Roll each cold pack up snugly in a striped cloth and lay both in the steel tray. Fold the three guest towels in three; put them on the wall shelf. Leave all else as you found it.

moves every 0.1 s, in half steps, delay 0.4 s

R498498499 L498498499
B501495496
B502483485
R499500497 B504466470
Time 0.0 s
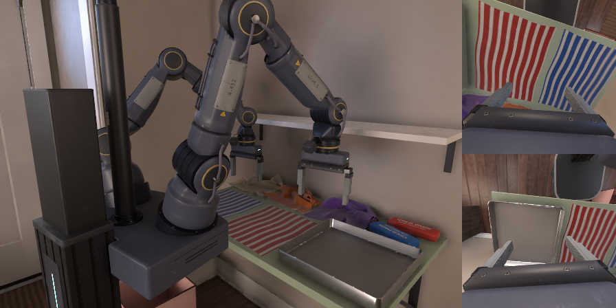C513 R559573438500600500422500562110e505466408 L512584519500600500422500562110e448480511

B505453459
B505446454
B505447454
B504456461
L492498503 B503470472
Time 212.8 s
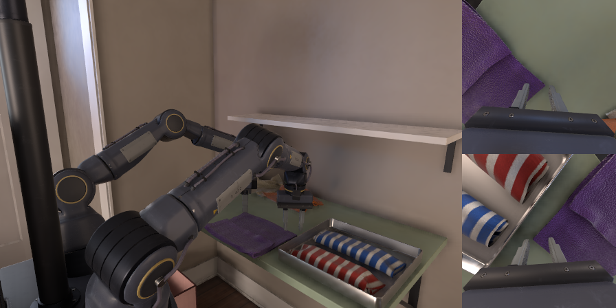C513 R549617478500600500400500507039e512533413 L512617522500600500508500600040e448529486

R497506497501500503500 L499506497497500501500
L499502497
hold
hold
hold
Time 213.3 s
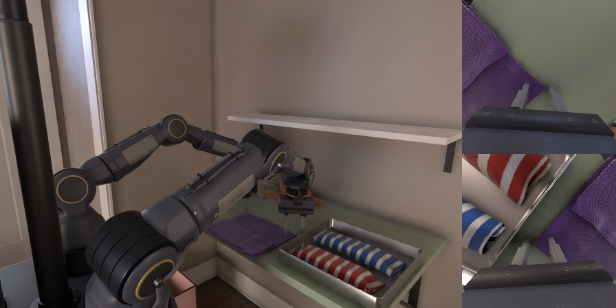C513 R549621478495600500400495507039e514536413 L512621522499600496508504600040e449533488

hold
R499500497
R499502497 L498500499
R499504497 L498502499
R498504499 L498504499
R498504499 L499504497
R499504497 L499506497
R499504497500500500496 L499504497500500500495
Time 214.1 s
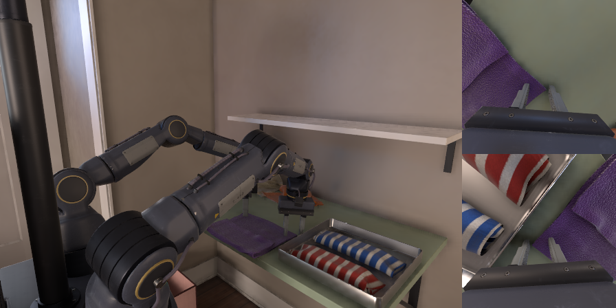C513 R549622478495600500400495507039e515537413 L512622522499600495508505600040e449534488

R496504499 L498504495
R494504500500500500490 L498504493500500500489
R494504500 L497504492
R494504498501500498493 L498504495502500501493
R492504499 L497504492
R493504497498500499494 L497504492500500500494
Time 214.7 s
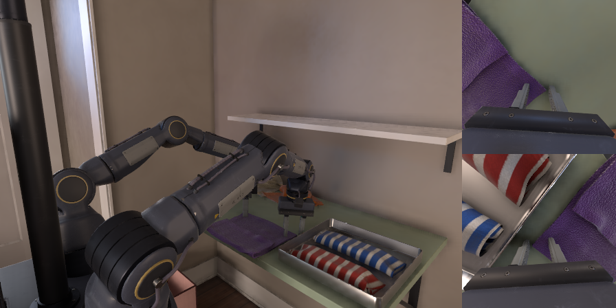C513 R549622478494600500400494507035e515537413 L512622522499600495508505600038e449534488

R493502497498500499500 L497504490
R494504498500500500494 L498504493500500500494
R493504497500500500500 L497504490
R493504497500500500497 L497504492502500501497
R491504496 L497504492
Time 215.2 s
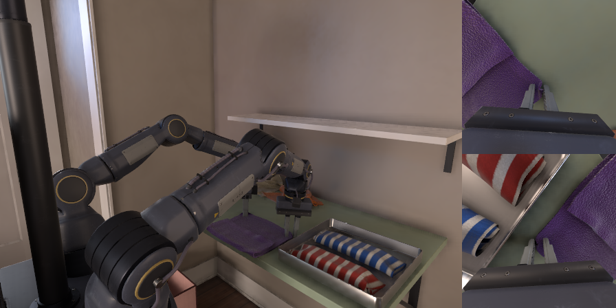C513 R547622478495600501400495507016e514536413 L512622520499600495508505600016e449533488

R493504497499500497495 L497504492500498500495
R493504497 L497504492
R493504497 L497504492500500500500
R493504497 L497504492
hold
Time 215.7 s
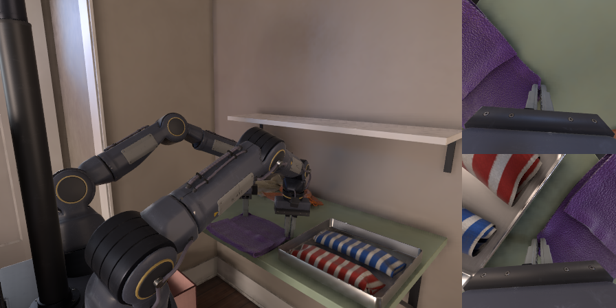C513 R546622478495600501400495507005e514535413 L512622519500600495508505600006e449532487

hold
hold
hold
R496498499 L497500497
R496494499 L495494496502500501500
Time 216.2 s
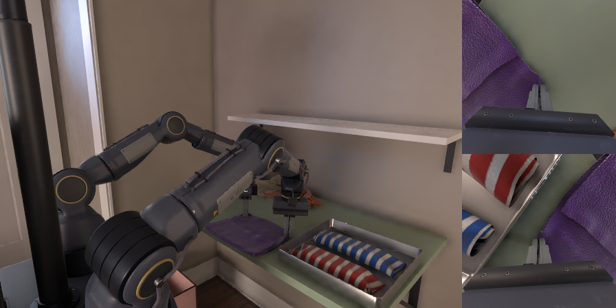C513 R545622478496600500400496507003e513534413 L512622518500600495507505600003e448531487

R495484496501500498500 L494484493
R496472494 L492474493504500500500
R492464493500502496500 L489466489504500500500
R491464490500502494500 L487464489504500500500
R489464489503500493500 L485464488505500498500
R488466487505500491500 L483466487508500495500
R483468483506500489500 L482468485510500491500
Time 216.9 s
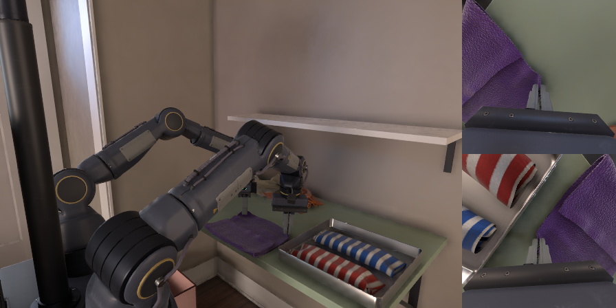C513 R544618477497600500400497507003e512531412 L510618517500600498508502600003e447528486

R480468480508500490500 L479470481510500491500
R477474481508500490500 L477474481508500490500
R475478480509500488500 L477478481509500488500
R474482477509500488500 L474482479509500488500
R475484476511500489500 L473484475511500489500
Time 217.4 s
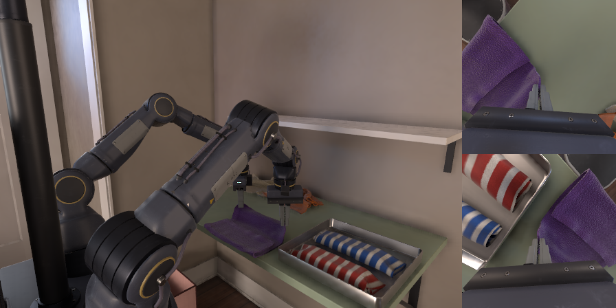C513 R541610474504600504400504508003e509520407 L507610514505600504507496600003e441516482

R473488475511500489500 L473486475511500489500
R471490476511500489500 L473490475511500489500
R471494476509500488500 L471494476511500489500
R472498477509500488500 L472498477511500489500
R473504475509500488500 L473504475511500489500
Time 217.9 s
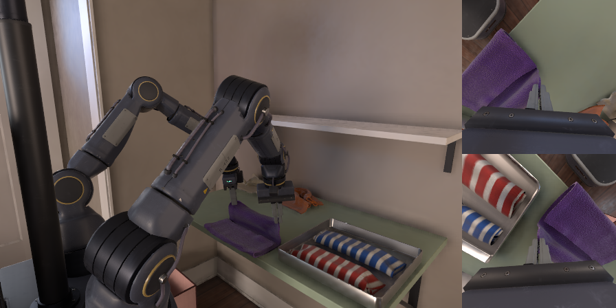C513 R535605469514598513401513508003e503507400 L500605508514598512507487599003e432505477

R473508475511500489500 L473510475511500489500
R472512477511500489500 L472514477511500489500
R474514477509502486500 L474514479511500489500
R476518478509502488500 L475516480508498490500
R477520481508500490500 L477518481507500492500
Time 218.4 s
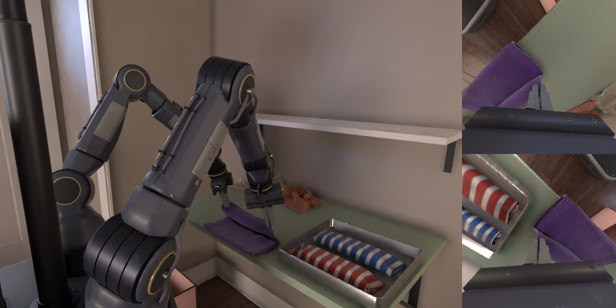C513 R527605463524595521403522510003e495499394 L493605502524595521505477597003e425496470

R481524482505500491500 L481524482507500492500
R482526485505500491500 L483526483507500492500
R484526485505500493500 L484526485507500494500
R485524488505500493500 L485524488507500494500
R490516492504500495500 L490518492
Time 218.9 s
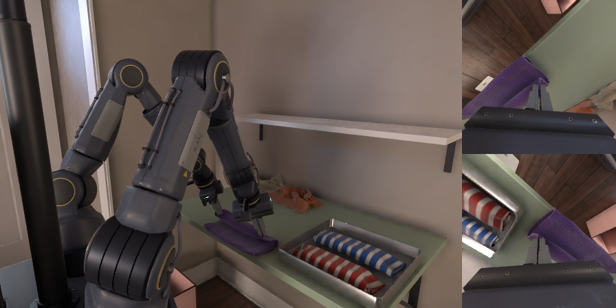C513 R521609458532590529405530512003e484495396 L487610497533590528502470595003e426493461

R494510493503500497500 L493510495503498497500
hold
L499500497
hold
hold
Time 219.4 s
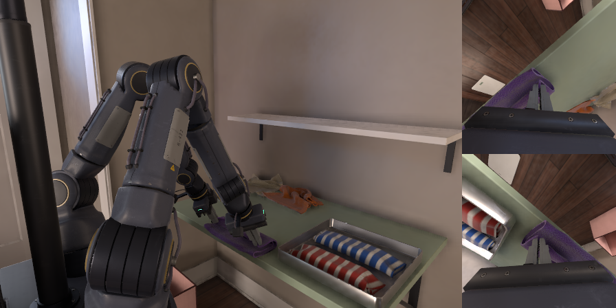C513 R518615455537587532407534514003e469497406 L484616494537587532500465594003e437495450

hold
R500500500501500498521 L498498499500500500521
hold
R498498499500500500500
R499498497
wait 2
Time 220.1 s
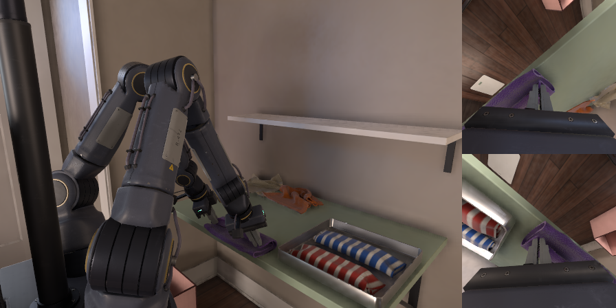C513 R518616455537587533407535514003e468497407 L484616494537587533500465594003e438495448

hold
hold
hold
hold
hold
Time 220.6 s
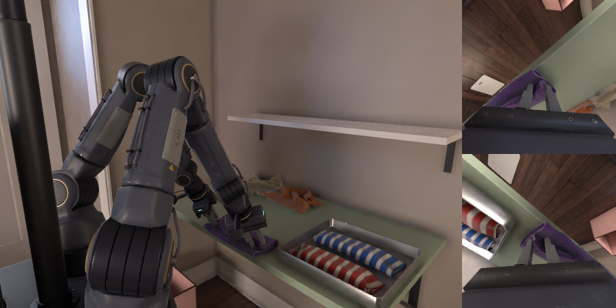C513 R518616455537587533407535514024e468497407 L484616494537587533500465594024e438495448

R495500496 L497500497
R493500491499500502500 L492502493499502502500
R487502484497500503500 L485502490497502503500
R484502479494500504500 L478502485496500505500
R481502478494500504500 L474500484495500507500
R479502475493500506503 L473500481493500506503
R479502477493498506500 L477502483493502506500
R482500480493496508505 L479502483495504509505
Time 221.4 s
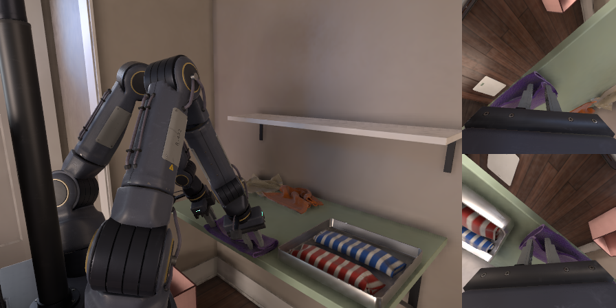C513 R516616453536588531407533513024e468497406 L482617493536588531501466594024e437495449

R483498483491490507500 L483498483496510511500
R484496485487482506500 L484496485497518514503
R482494487485478505500 L486494486496522516500
R485490490485478505505 L486490486496522516503
R485488490485476507500 L488488487496522516500
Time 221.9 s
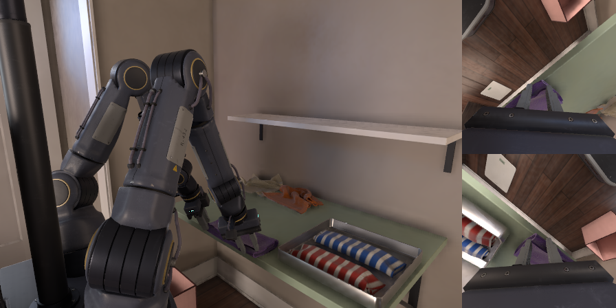C513 R511617447530592526405529510029e473494401 L476617489531592526505471596029e432493453

R486488491485476507500 L490486488496522516500
R488488491485478507500 L492486488496522516500
R489486494487478506505 L493486491497524514505
R493486497490476505500 L495486492498524512500
R494486498490474503503 L498486493498524510503
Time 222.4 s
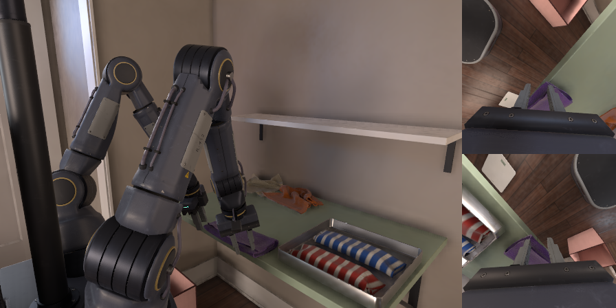C513 R507615445521596519404523487034e485493392 L472615485522596518527476593034e422492463

R494482500491474501500 L499484491499526508500
R493482502493474502500 L501482492499526508500
R493482502495478502500 L500482494500524506500
R496484500496480500503 L502484494500522506503
R496488500496486500500 L500488496499514504500
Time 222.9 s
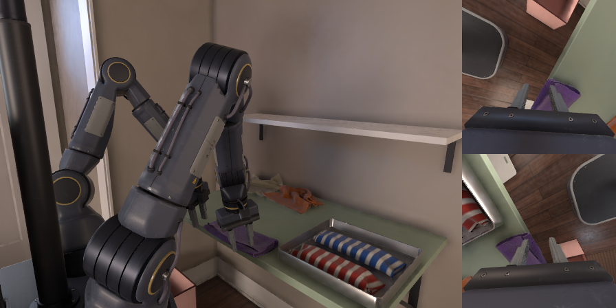C513 R506612444514598512408517463042e493494387 L471612484514598512549483585042e416492469

R496494500497490501500 L500492496499508502500
hold
hold
hold
hold
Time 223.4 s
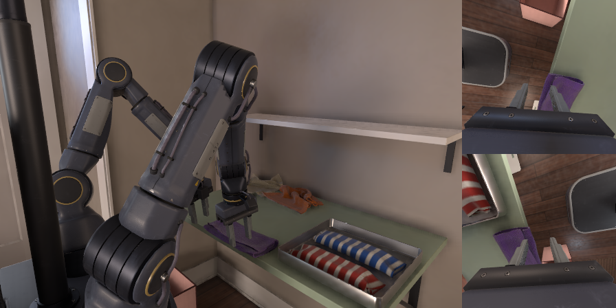C513 R504608445511599509416514447045e496494384 L472608482511599509565486575045e413492471

Le494508517
Le485514533
Le483518540
Le483520539
R499498497 Le483522540
Le483524540
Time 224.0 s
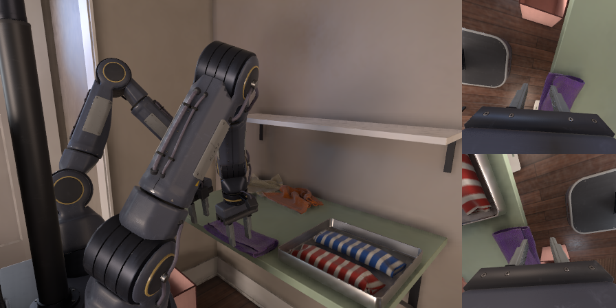C513 R504608444510599509417514446045e496494384 L472608482511599509565486574045e412492472

Le484528541
Le484530541
Le484534543
Le484536543
Le485536539
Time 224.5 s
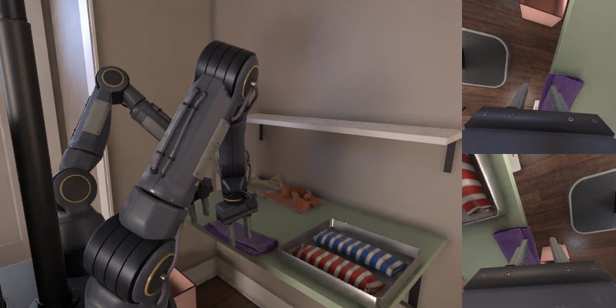C513 R504608444510599509417514446045e496494383 L472608482511599509565486574045e407498482

hold
hold
hold
Re511504500
Re526512493
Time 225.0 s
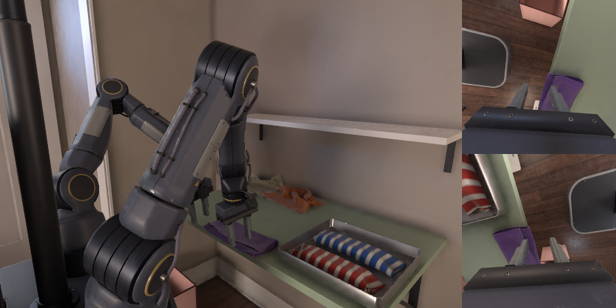C513 R504608444510599509417514446045e496494383 L472608482511599509565486575045e403506493

Re539520487
Re544524485
Re546526485
Re546528485
Re546532485
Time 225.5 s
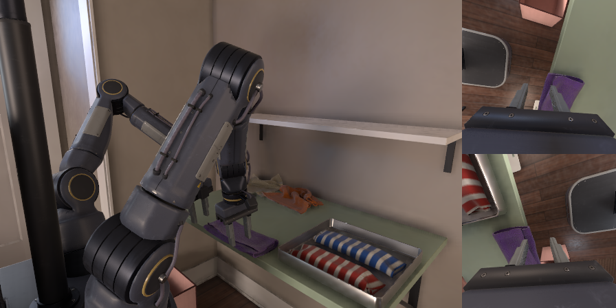C513 R504608445510599509417514446045e498495383 L472608482511599509565486574045e402506494

Re548536486
Re547540488
Re542538490
hold
hold
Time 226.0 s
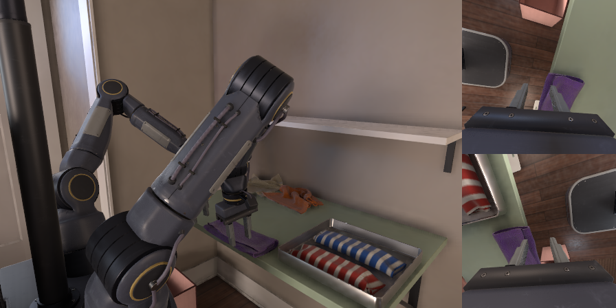C513 R504608444510599509417514446045e510501378 L472608482511599509565486574045e402506494

hold
R498500499501500498500 L501500498503502499500
R498500499502500494500 L501500498503502497500
R496502500505498491500 L500502496507502492500
R493504502509496488503 L501504492511502489503
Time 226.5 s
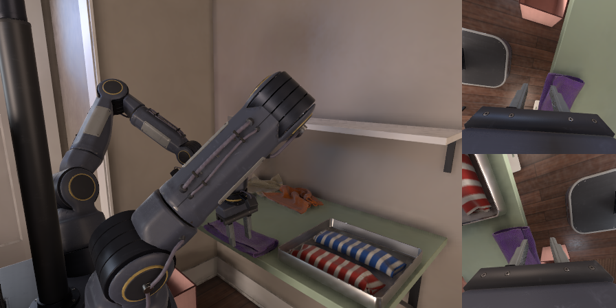C513 R504608444510599509417514446045e518508376 L472608482511599509565486574045e402506494

R492506503512496485500 L502506490514504486500
R492506503513496482504 L504506491516504485500
R492508503513496482500 L504506491516504485500
R494508504513496482500e487496518 L505506493516504485500
R495508507513496482500e490500522 L505508493516504485500
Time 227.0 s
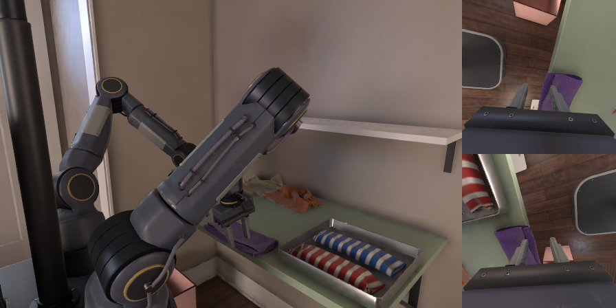C513 R503609445517598514419522446045e516506377 L472609481517597515566478572045e403505492

R495508507514496480500e488502525 L505508493516504485503
R496506505513496482500 L504508495516504485500
R497508503512496481503 L506506496517504483500
R496508505512496481500 L505508498517504483500
R498508506513496482505 L505508498516504485500
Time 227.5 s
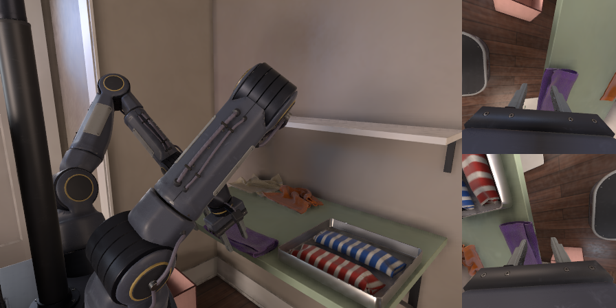C513 R502611447532591526426542447049e512504381 L474611480531591528564459565051e406503489

R498508506513496482500 L505508498516504485500
R500508504513496482506 L505506498517504483504
R500506504513496482500 L504506500517504483500
R501508503513496482500 L504508500516504485500
R502508501510496485500 L504508500513502488500
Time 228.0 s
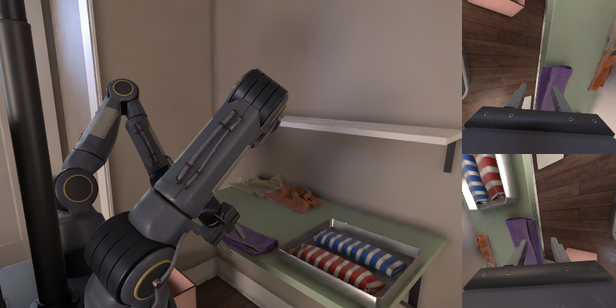C513 R502613448546580538437559450053e510506389 L475613479544581539559441555051e412506491

R500510500509498488500 L504510500510502491500
R503510503 L504510501507502494500
R507512505503500497500 L505512504
R511512506 L508512507501500498500
R512514509501500498500 L511512511501500498500
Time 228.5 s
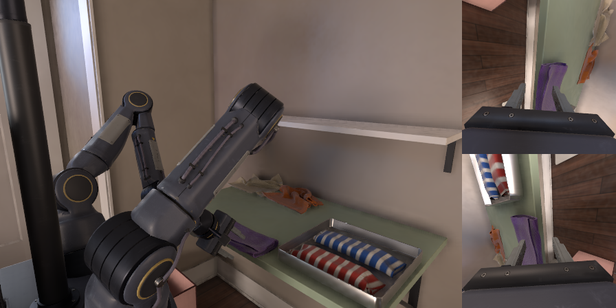C513 R502616450556568548449573455055e510512398 L476616479555568548552427545055e420515496

R513514511501500498500 L513514511
R515514512 L515514512503500499500
R518514513 L518514515
R518514515501500498500 L518512515501500498500
R518512515 L518514515
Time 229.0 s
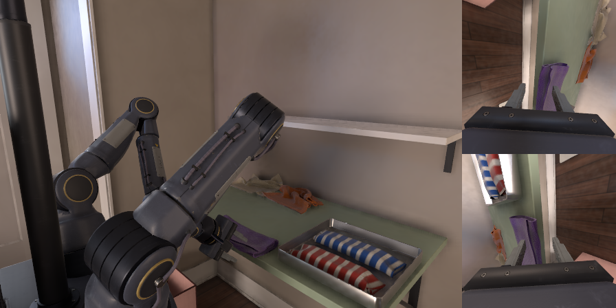C513 R504619452557566549451575457055e511517402 L479619481557566549550425543055e423521498

R515510512503500499500 L515512512501500498500
R510508508 L510506508
R505504504 L507504505
R502500501
hold
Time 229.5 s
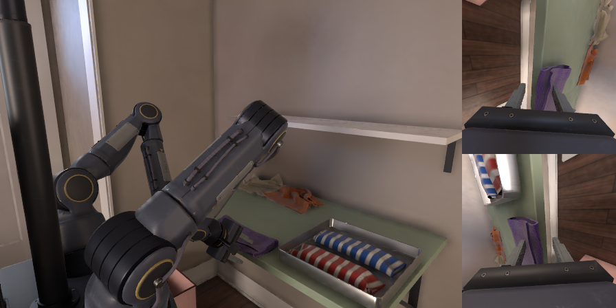C513 R509623456558565549451576457055e513521404 L484623485558565549549424542055e425525500

hold
R500498500
hold
hold
R499500497 L499500497
R499504497 L499502497
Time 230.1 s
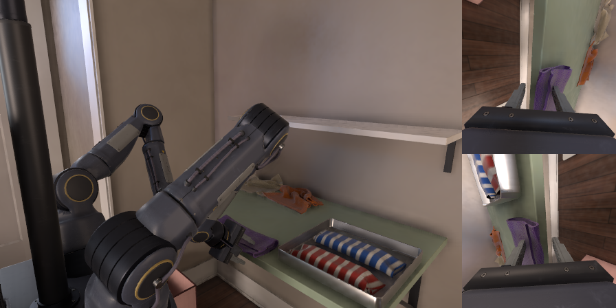C513 R510624457558564550451577458055e514522404 L485624487558564550549424542055e426527501

R500506500 L499504497
R500504500 L501504498
R499502497 L499502497502498501500
R496502494 L495500496
R494500493 L494500493500500500500
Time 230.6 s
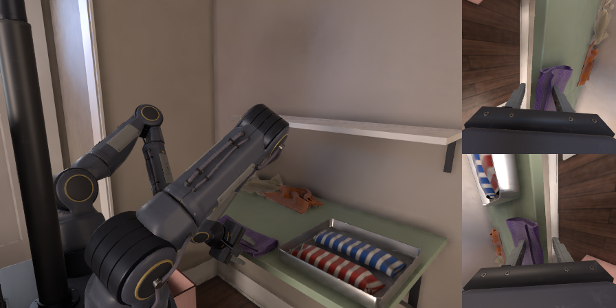C513 R510625457558564550451577458055e514522404 L485625486558564550549423542055e426527501

R490500492 L491500490
R487500489 L487500489
R487500489 L487500489
R487498489 L489500489
R491500490 L491500490
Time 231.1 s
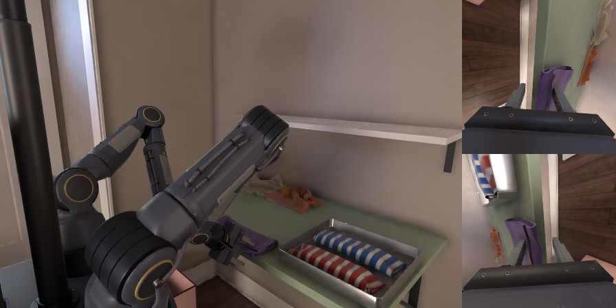C513 R510625456558564550452577458055e514523405 L484625486558564550549423542055e427528501

R494500493 L494500493
hold
hold
hold
R500496500500498500494 L500496500500500500493
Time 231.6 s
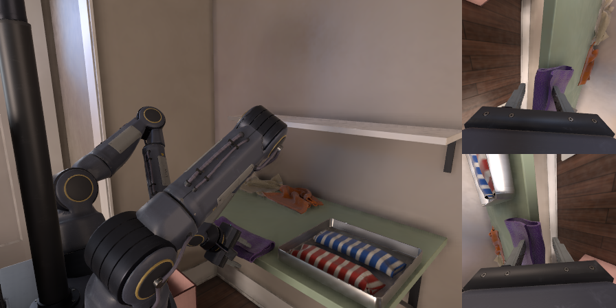C513 R507625454558564550451577458055e513523406 L482625483558564550549423542055e428529501

R502494501500498500487 L501492503500500500487
R502492501 L501492503
R502492501500500500481 L501492503500500500480
R504492501 L504492501
R502492501500500500486 L502492501500500500490
R502494501 L502494501
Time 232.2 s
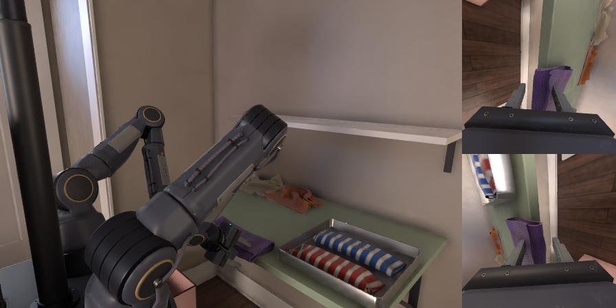C513 R507625454558564550452577458055e513523405 L482625484558564550549423542055e427528501

R500496500499500502492 L500494500499500502492
R502494501 L502494501
R500494500500500500493 L500494500499500502493
R500494500 L500494500
R501494498499500502493 L500494500500500500493
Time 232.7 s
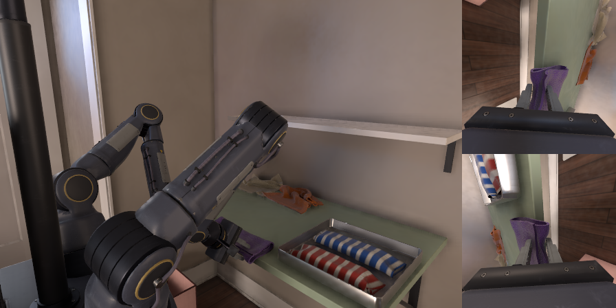C513 R508623455558564551452577458023e513521404 L482623484558564550548423542023e426526500

R501494498 L500494500
R501494498 L498494499
hold
hold
hold
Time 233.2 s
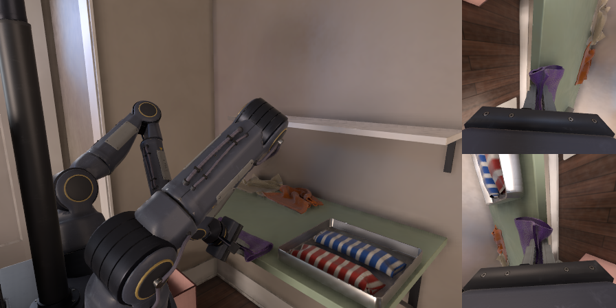C513 R508621455558564551452577458011e513519403 L483621485558564550549423542011e425524500

R499498497501500498494 L500498500500500500495
R499498497501500498494
R498500499500500500494
R500500500499500502495
R501500498500500500495
R499500497500500500495
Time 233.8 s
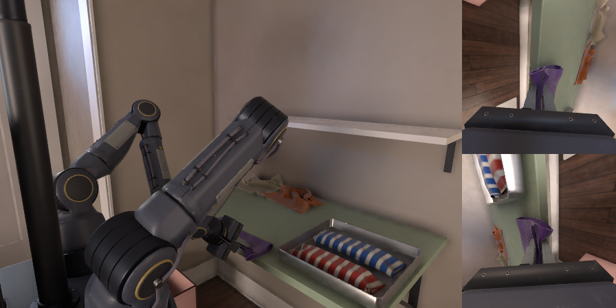C513 R508620455558564551452577458011e513519402 L483620485558564550549423542011e424523499

hold
L499500497500500500495
L499500497500500500495
L499500497500500500495
hold
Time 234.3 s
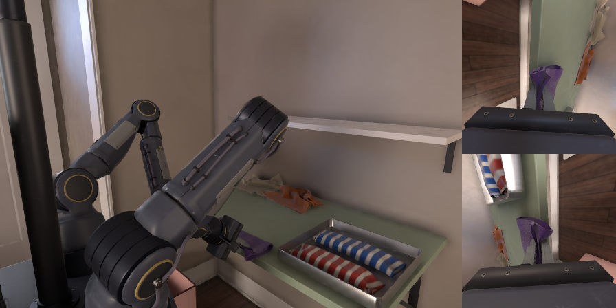C513 R508620455557564551452577458009e513519402 L483620485558564550549423542009e424523499

hold
R499496497 L498494499
R499488497501502498500 L496488499
R497476497501502496500 L495476496501498498500
R497464497 L497464497504498495500
R499450497504500495500 L499450497
R500442500504500495500 L498442499504500495500
R502434501504502495500 L502434501504500495500
R504428501504502495500 L504430501504500495500
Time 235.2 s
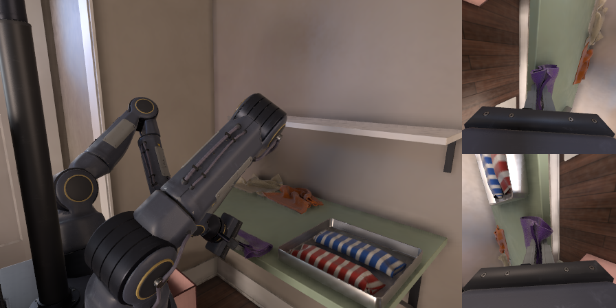C513 R508617455559563550452577458009e512517401 L483617484558564550548423542009e423521499

R506426502504500495500 L505426504504500495500
R505424504504500495500 L504424506506500496500e445448464
R506420507504500495500 L506420507506500496500e442450461
R507424505504500495500 L506422507504500495500
R509424505504500495500 L509424505
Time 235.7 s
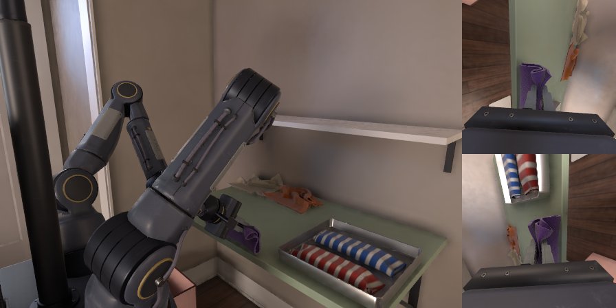C513 R509601455561560552454580461009e507505392 L483601485560560552545420540009e414508492

R509424505504500495500 L509426505504500495500
R509424505504500495500 L508424507
R508428507 L508426507504498495500
R510428508504500495500 L510426508504498495500
R512426509 L510426508504500495500
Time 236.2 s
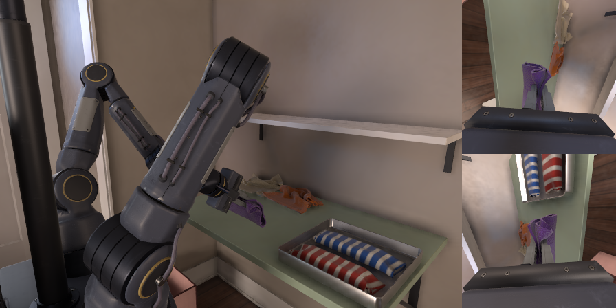C513 R511581457563557554457582463009e500494377 L485581487562557554543418537009e399495480

R512426509504500495500 L511426511
R511426511504500495500 L511426511504500495500
R513428511504500495500 L513428511506500496500
R513426511504500495500 L513428511506500496500
R514426509504502495500 L513426511
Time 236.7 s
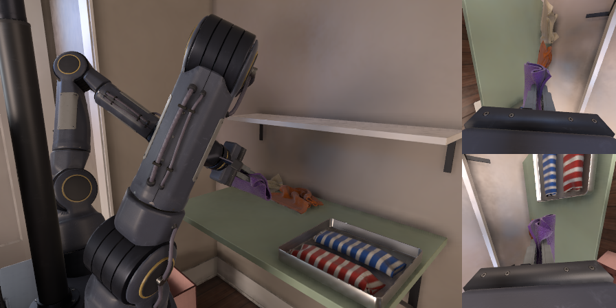C513 R513563459564554555459584464009e494489365 L488562489564554555540416535009e387488469

R515428512504502495500 L513426511504500495500
R517428513504500495500 L515428512504500495500
R517428513504500495500 L516428515504500495500
R517430513504500495500 L518428515504500495500
R518430515506500496500 L518432515504500495500
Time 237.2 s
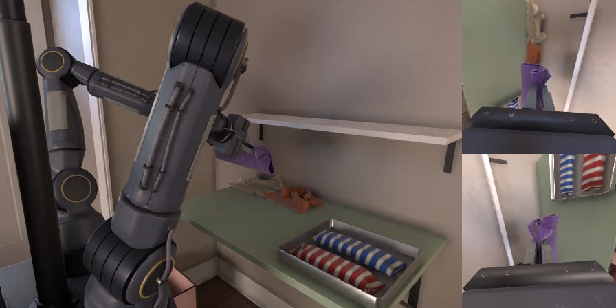C513 R517544463566550556462586467009e490487358 L491544492565551557538414533009e380486463

R520430516506500496500 L519432518504498495500
R521432517505500493500 L519432518507498494500
R523432519505500493500 L522432521507500494500
R525434520504500495500e513506516 L524434522
R523440519504500495500 L523440519504500495500
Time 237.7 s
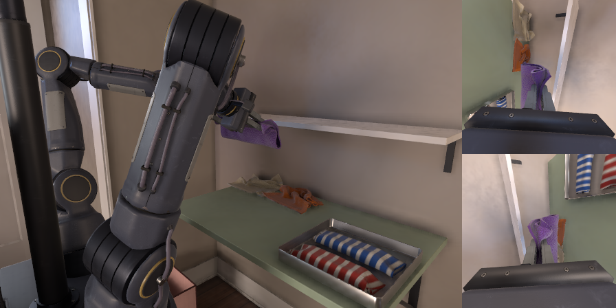C513 R522526467567547557464588469009e489486356 L496526496567547558536412531009e379486462

R521450517504500495500 L520448516504500495500
R513464511504500495500 L513462511
R507476505 L508476507503500497500
R504486501
hold
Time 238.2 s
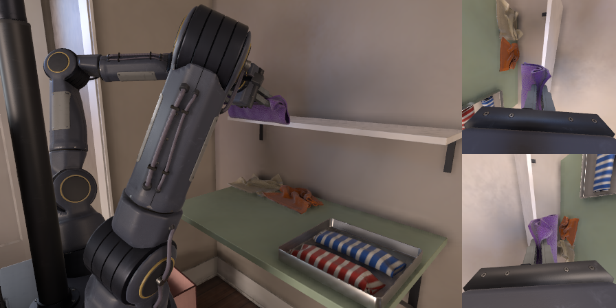C513 R528509472569543559468590472009e491487359 L502510502568543559532410528009e384487465

hold
L498496499
R499498497503500499500
hold
hold
